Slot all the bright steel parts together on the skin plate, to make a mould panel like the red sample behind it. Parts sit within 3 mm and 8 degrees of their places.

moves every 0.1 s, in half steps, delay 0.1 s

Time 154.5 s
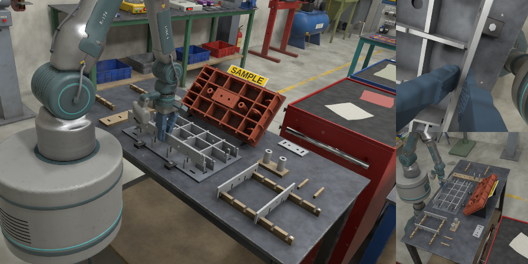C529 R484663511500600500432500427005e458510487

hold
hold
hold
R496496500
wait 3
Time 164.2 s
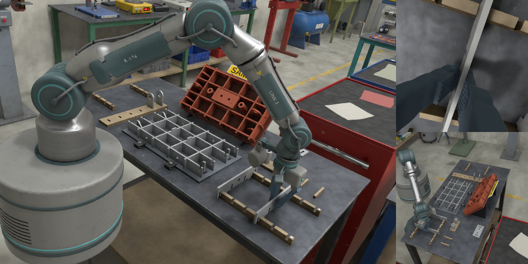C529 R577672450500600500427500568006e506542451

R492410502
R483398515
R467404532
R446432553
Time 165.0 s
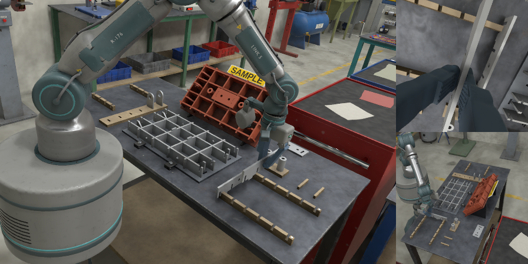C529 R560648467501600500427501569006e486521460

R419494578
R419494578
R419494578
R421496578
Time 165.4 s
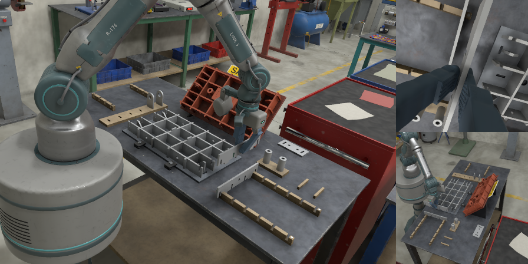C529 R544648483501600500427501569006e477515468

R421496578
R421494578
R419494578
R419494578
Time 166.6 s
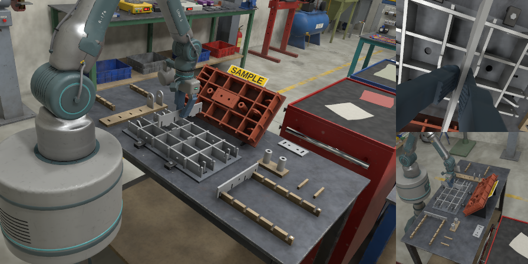C529 R494648534501600500427501569006e453509490

R422496580
R422496580
R421500578
R427514571
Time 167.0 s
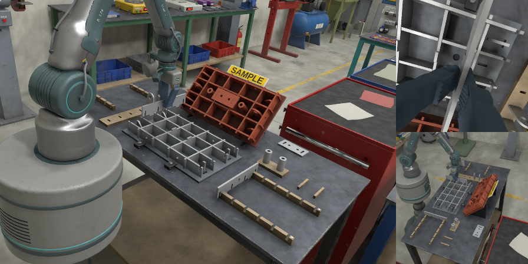C529 R478648550501600500427501569006e446511499

R437530563
R456548544
R475558525
R490550510
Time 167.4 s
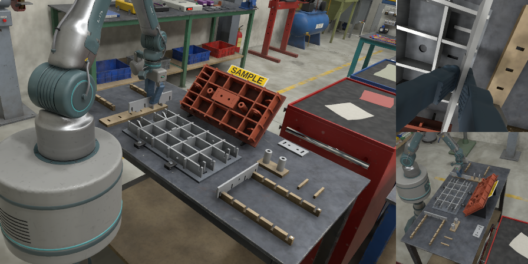C529 R466656562501600500427501569006e444517510

R498532502
R500512498
hold
hold
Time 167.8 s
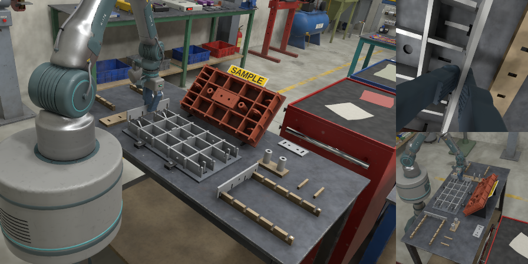C529 R466662563500600500427500569006e445520513

hold
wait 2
R502496498
R504498496
hold
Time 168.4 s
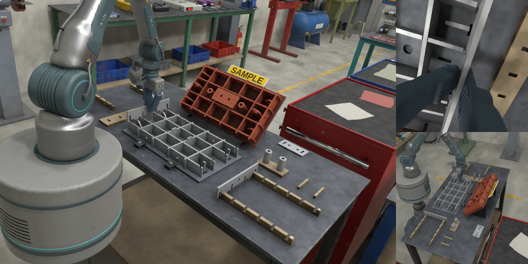C529 R466663563500600500427500568006e445520513

hold
hold
R500498500
R500500500
R500502500500500502500
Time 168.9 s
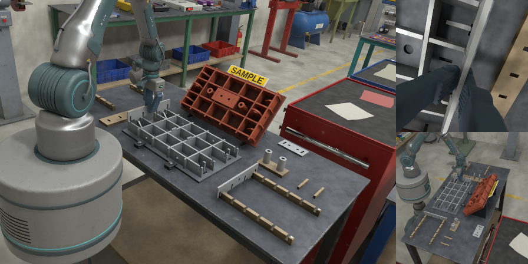C529 R466663563500600500427500569006e446520513

hold
R500502498
R500504498
R500506498
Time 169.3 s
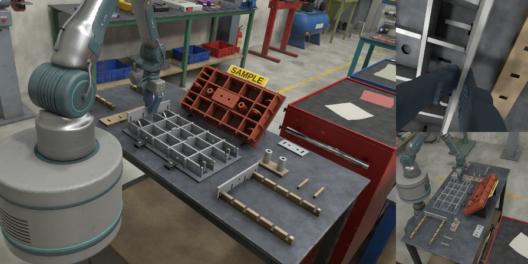C529 R466665563499600500427499569006e446521514

R500508498
R500512498
R498514498
R498512498
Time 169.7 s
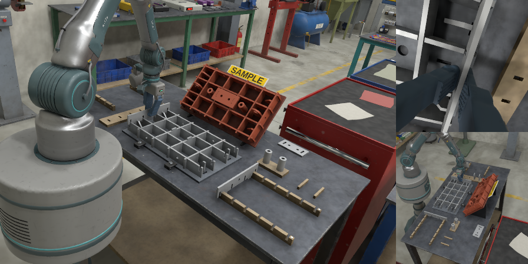C529 R466668563499600500427499569006e447523516

R500512498
R500512498
R500512498
R498512498
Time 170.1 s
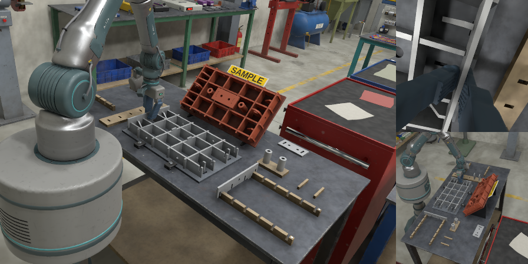C529 R467672563499600500427499569006e448526518

R498510498
R498510498
R498510498
R498506498
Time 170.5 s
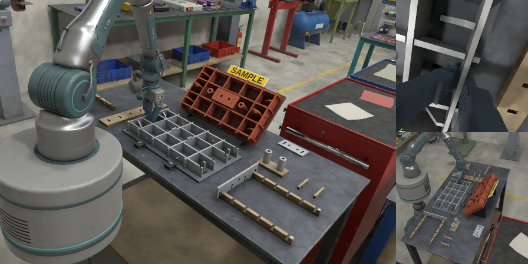C529 R467675563500600500427500568006e449528520

hold
hold
R498502498500500500510
R498502498500500500509
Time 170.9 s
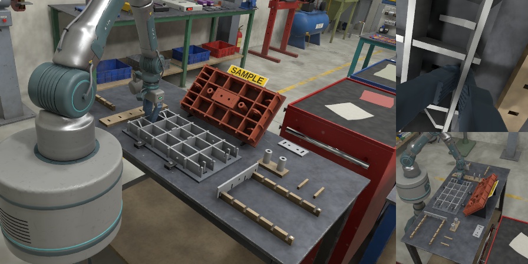C529 R467675563500600500427500568006e449528520

hold
hold
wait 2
R498490500
R496480502
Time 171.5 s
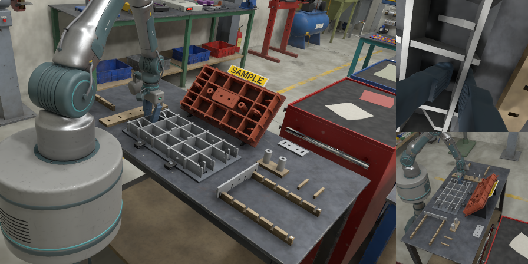C529 R466675563500600500427500568015e449528520

R496460502
R498438500
R500410498
R504396494
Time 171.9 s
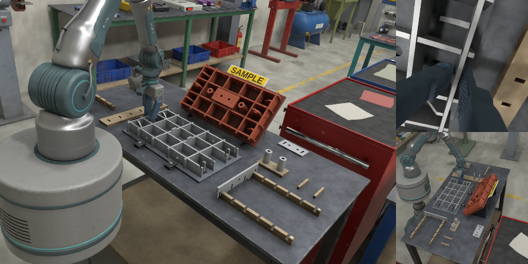C529 R466665564500600500427500568015e445520513

R525408473
R548432448
R567462429
R574486421
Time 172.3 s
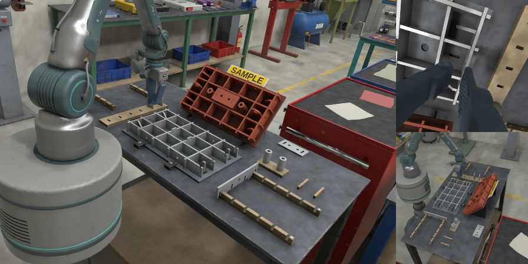C529 R472648557500600501427499568015e446511500

R576498414
R578500414
R578498414
R578500414
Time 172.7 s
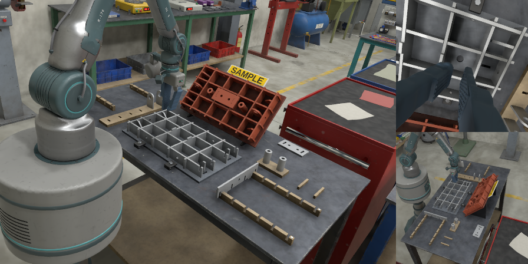C529 R489648539499600501427499568015e453510491

R578500414
R578500414
R578498414
R578498416
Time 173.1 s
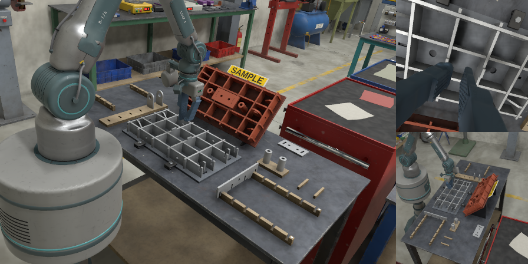C529 R505648522499600501427499568015e461510483

R578500416
R576500414
R576500414
R576498416
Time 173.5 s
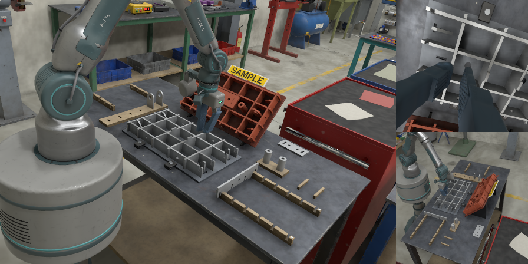C529 R522648504499600501427499568015e469511475

R578500416
R578500414
R576502414
R572508421
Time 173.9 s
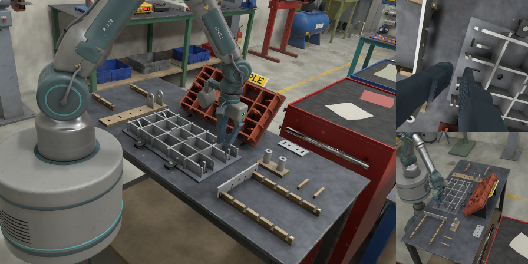C529 R539648486499600501427499568015e478515467

R557534437
R538558456
R517568479
R504560492
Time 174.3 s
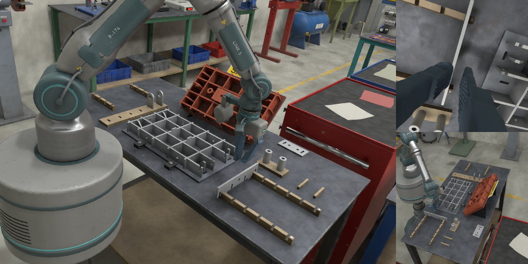C529 R550657475499600501427499569015e488523464

R498534498
R496510500
hold
hold
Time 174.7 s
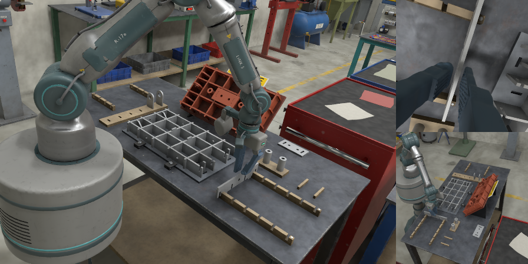C529 R550663475500600500427500568015e491525464

hold
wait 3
R496498500
hold
hold
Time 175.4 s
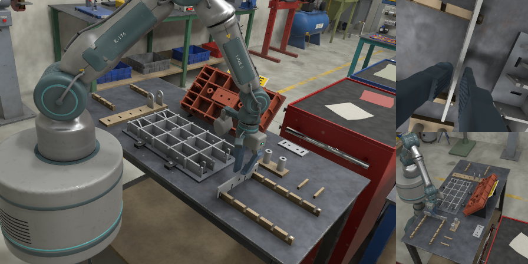C529 R550663475500600500427500568015e491525465

hold
R498508498
R500520498502500498500
R500534498
R498538498
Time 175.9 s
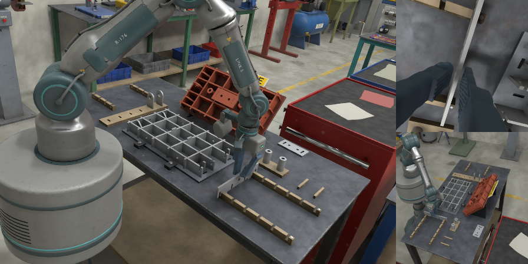C529 R550668475500600501427500569015e493527465

R498536498
R500526498
R498512496
R498502498
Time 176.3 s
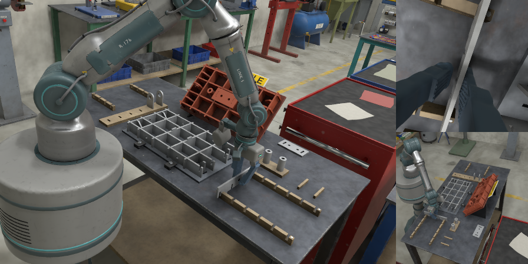C529 R550674474500600501427500568015e497531465

hold
R498498500500500500485
hold
hold
hold
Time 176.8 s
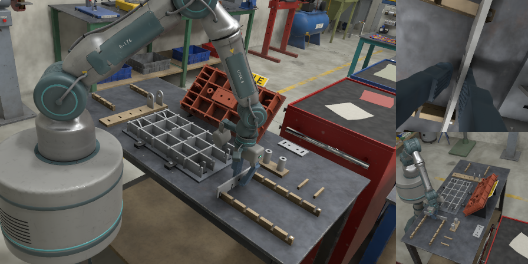C529 R550674474500600501427500568006e497531465

hold
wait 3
R498482500
R498462500
R496436500
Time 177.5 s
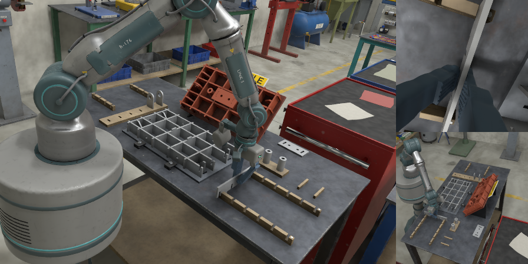C529 R550672474500600501427500568006e495530465

R494418502
R487410519
R476414539
R459438562
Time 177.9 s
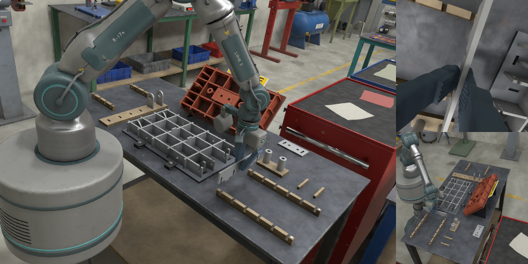C529 R548656477501600501427500569006e484520465

R449466576
R446496581
R451518574
R464538554
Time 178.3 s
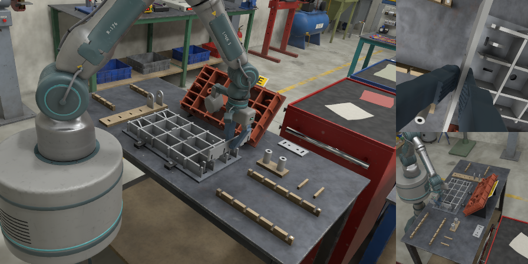C529 R538652493501600500427500568006e478517473

R477550529
R488544511
R494528502500500500500
R498510500
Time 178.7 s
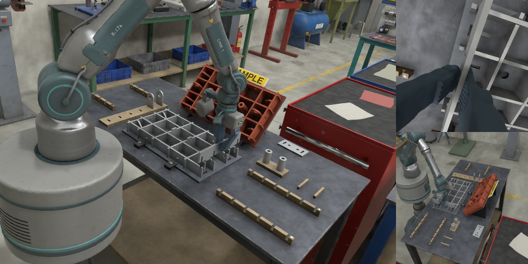C529 R535662499500600501427500569006e482521477

hold
hold
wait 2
R498498498
R498500498
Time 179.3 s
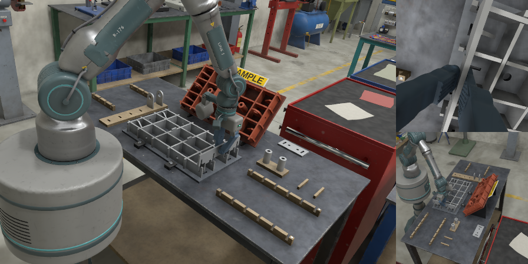C529 R535663499500600500427500568006e483522478

R498500498
R498500498
R498502500
R498504500
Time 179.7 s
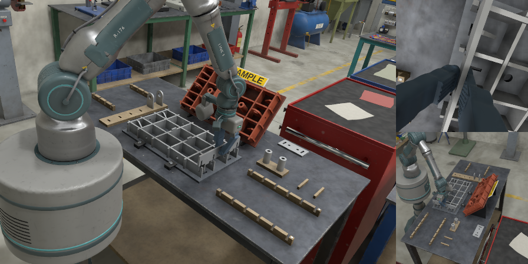C529 R535664498500600500427500568006e484522478

R498506500
R496508498
R496510498
R498512498
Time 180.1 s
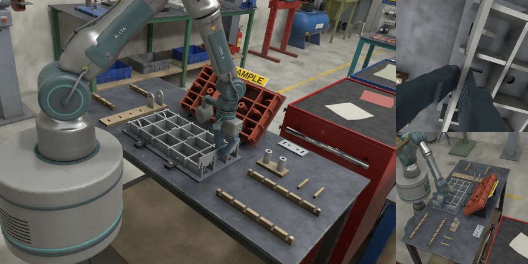C529 R535667499500600500427500568006e485524479

R498512500
R498512500
R498512498
R498512498
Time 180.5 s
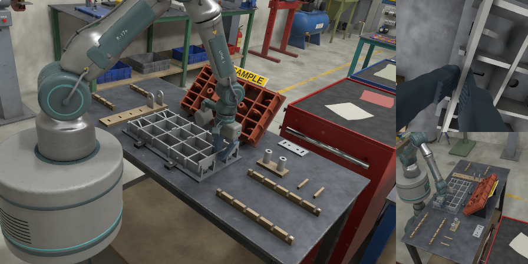C529 R535670499500600500427500568006e488526479

R498512500
R498512500
R496510498
R496510498
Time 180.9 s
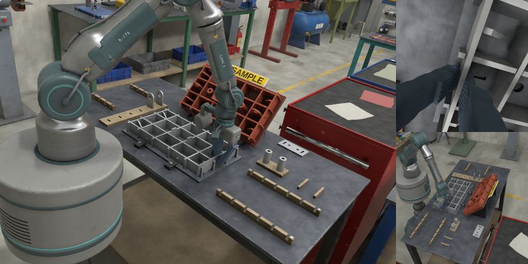C529 R535674499500600500427500569006e490528480

hold
hold
R498502500502500500510
R498502500502500500509
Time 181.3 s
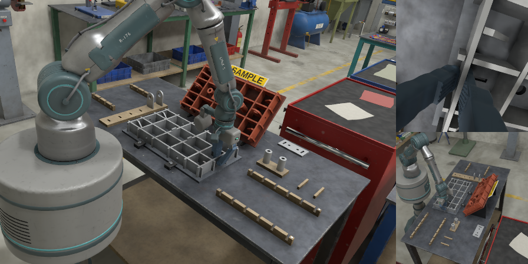C529 R535675499500600500427500568006e490529480

hold
hold
R496498498
hold
